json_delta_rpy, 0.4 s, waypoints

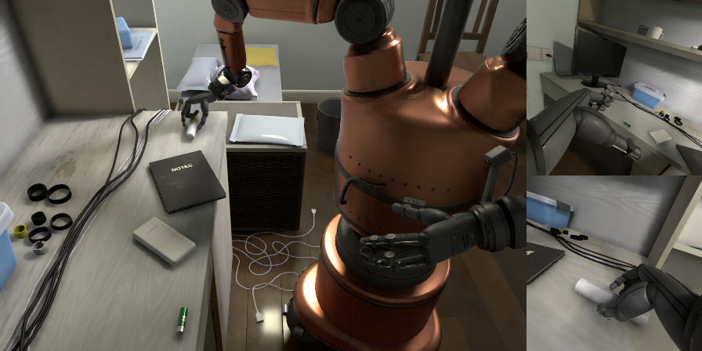R 120 -632 21, 60 14 -78, 51 -82 25, 19, tips 13 17 104, 13 61 105, 5 36 63, -8 34 56. L 483 49 270, -10 -92 -37, -99 13 -3, 81, tips 13 10 103, 18 -89 104, 3 -89 105, -11 -90 102. Camera 909 109 680, -66 -40 -63, -53 85 1

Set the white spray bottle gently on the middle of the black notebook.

{"right": {"position": {"x": 0.1, "y": 0.0, "z": -0.1}, "grip": 0.13, "thumb": {"thumb_x": 0.0, "thumb_y": 5.0, "thumb_z": 0.0}, "index": {"index_x": 0.1, "index_y": -7.3, "index_z": 0.0}, "middle": {"middle_x": 0.0, "middle_y": -0.8, "middle_z": -0.6}, "ring": {"ring_x": 0.3, "ring_y": 0.0, "ring_z": 0.1}}, "left": {"position": {"x": 0.1, "y": 0.1, "z": -0.1}}}
